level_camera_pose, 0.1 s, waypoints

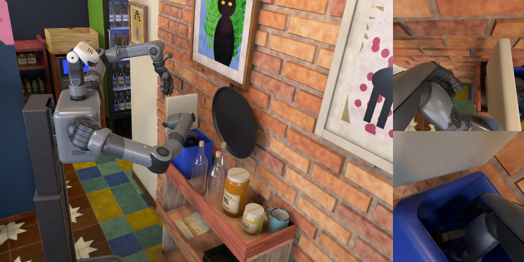R 13 878 1551, 7 99 -7, 67 0 74, 22, tips 16 20 123, 26 71 125, 6 45 64, -14 43 56. L -126 607 1685, 0 82 -58, -45 -52 -73, 45, tips 17 -16 123, 26 -77 124, 6 -78 124, -15 -78 121. Camera 990, 3 44 90, 100 -6 0
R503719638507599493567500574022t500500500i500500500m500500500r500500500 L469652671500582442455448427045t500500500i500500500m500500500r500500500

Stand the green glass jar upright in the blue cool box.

R503721638508599493568500574006t504521495i498477493r500498501 L469652671499582443454449427045m500500501
